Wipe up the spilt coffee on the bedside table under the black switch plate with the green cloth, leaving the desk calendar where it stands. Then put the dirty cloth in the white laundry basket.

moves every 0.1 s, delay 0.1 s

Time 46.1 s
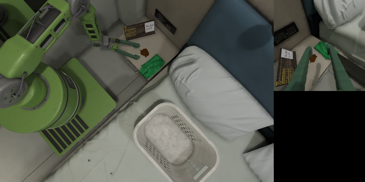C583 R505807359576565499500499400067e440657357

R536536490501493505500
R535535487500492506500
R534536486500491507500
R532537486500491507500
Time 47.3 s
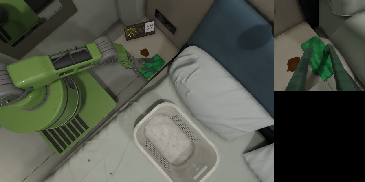C583 R535849346559579515525500403067e461691320

hold
hold
R499501501
R499502502
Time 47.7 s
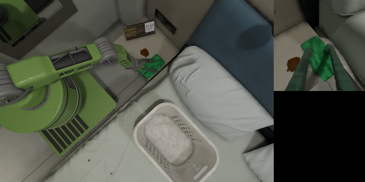C583 R535849346560579516525500403067e461691320

R498504502
R497505502
R498504503
R499503503
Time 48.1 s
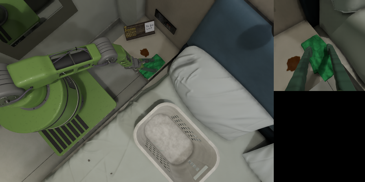C583 R534851347560579516525500403067e460693320

R498504502
R498505502
R498505502
R499505502
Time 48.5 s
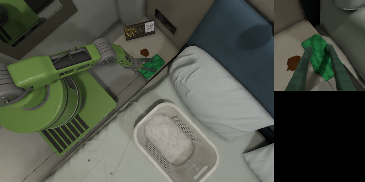C583 R533853348559579516525500403067e459695320

R500505502
R499505501500500500497
R499505500500500500508
R499505500
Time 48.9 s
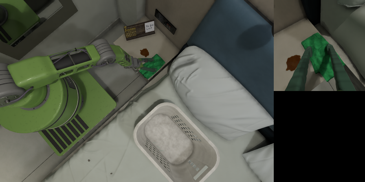C583 R533855349560579515525500403067e457698320

R499506500
R500506500
R499508500
R499500499
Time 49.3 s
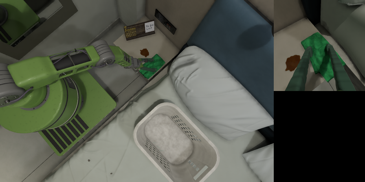C583 R533856349560578516525500403065e456700320

hold
hold
hold
hold
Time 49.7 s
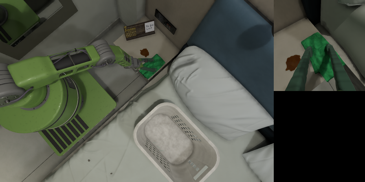C583 R533855349560579516525500403065e457699320

hold
R499502500500500500490
R499503501500500500490
R499503501500500500490
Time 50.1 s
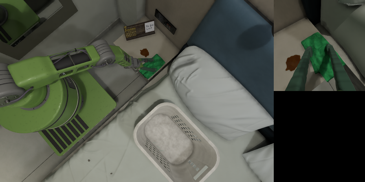C583 R533855349560579516525500403065e456699320

hold
R498503500500500501490
R498503501500500501490
R498503501500500500490
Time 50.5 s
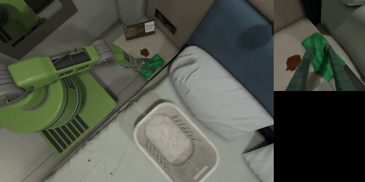C583 R533855350560579516525500403055e456699320

R498503501500500500490
R498503501
R498503501500500501490
R498503500500500501490
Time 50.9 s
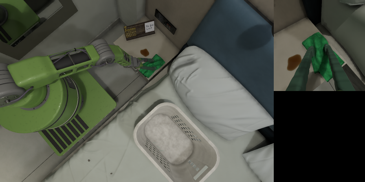C583 R533855350560579515525500403042e456699321

R498503499500500500490
R499503499500500500490
R499503500500500501490
R499503500500500501490
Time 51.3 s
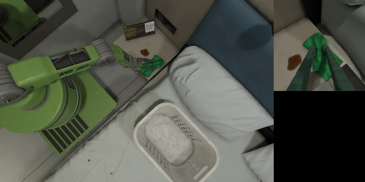C583 R533855350560579515525500403024e456699321

R499503500500500500490
R499503499500500500490
R498503499500500500491
R498503500500500500491
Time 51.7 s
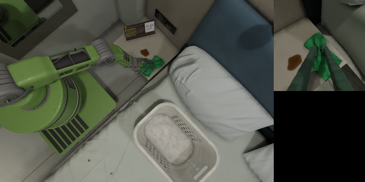C583 R533855350560578515525500403016e456699321

R499503500500499501492
R499503500500499501492
R497503505
R494504511500499500500
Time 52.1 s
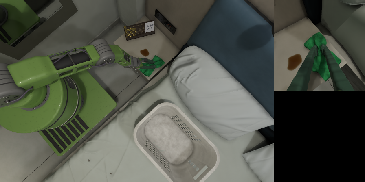C583 R532855351560579516526500403015e456699321

R492504515500498500500
R491503517500497500500
R490504520500496501500
R488504523500496501500
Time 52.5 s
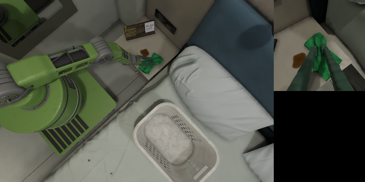C583 R529855359559579518529500404015e453700325

R487504524500495501500
R487504524500494500500
R487504523500494500500
R486504523500494501500
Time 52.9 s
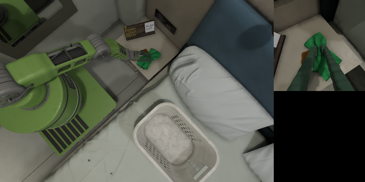C583 R525855369558578522536499407015e449700330

R486504523500495501500
R485504523501495501500
R485504523501495501500
R485504523500495501500
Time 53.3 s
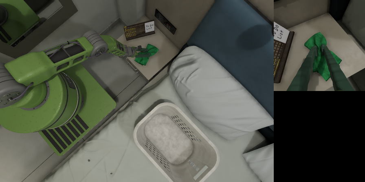C583 R519855379556579526542500409015e445701334

R486504522500496500500
R486504521500497500500
R485504517500497501500
R484504512
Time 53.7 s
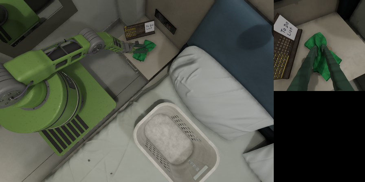C583 R514855388555579527545499411014e441702338

R484504504
R485504497
R489504490
R493505485
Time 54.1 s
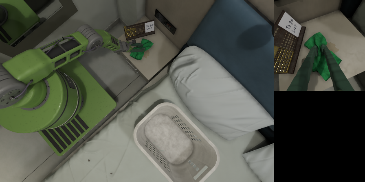C583 R509855388555579528546500411014e440700340

R500505480500500500500
R506504477500501500500
R510504476499502501500
R512504476499503501500
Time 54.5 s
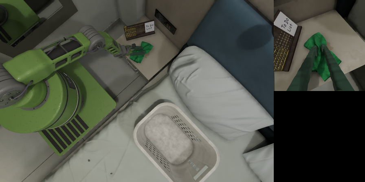C583 R511855379556578528544500410014e444698337

R512504475499503500500
R512504474499504500500
R512504475500504500500
R512504475500505500500
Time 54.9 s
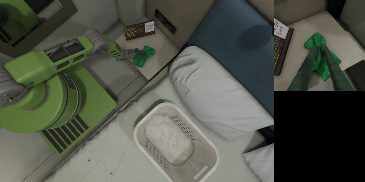C583 R516855369557578524539500408014e449697332

R512504475499505500500
R512504476499505501500
R511504477499505501500
R509504479499504500500
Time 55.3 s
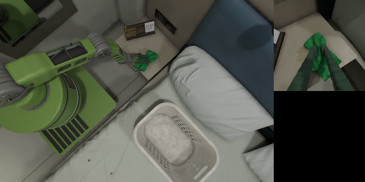C583 R522855360558579520533501405014e453697328

R508504482499504500500
R506504485500503500500
R503504490500502500500
hold
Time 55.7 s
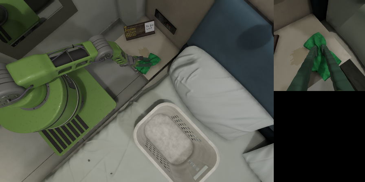C583 R525855355559579519529501404014e455697325

hold
hold
hold
hold
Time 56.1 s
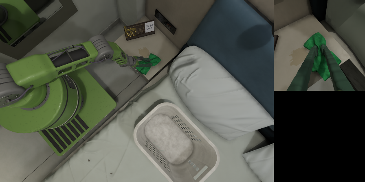C583 R525855355559578518529500404014e455697325

hold
hold
hold
R499492497
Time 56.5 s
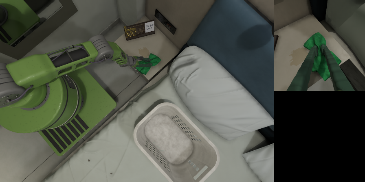C583 R525855355559578518529500404014e455697325

R499478497500502500500
R502466498500503498500
R504458497500504497500
R505452494500506497500
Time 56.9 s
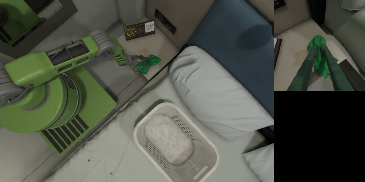C583 R525842353562577517526500404014e459683329

R506448492501507496500
R506446490501508494500
R507447488500509494500
R507447486500509494500
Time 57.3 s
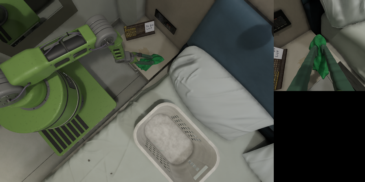C583 R527819349568572512517500401014e463663333

R508447484500509494500
R508448482500510494500
R508449481500510494500
R508450480499510495500
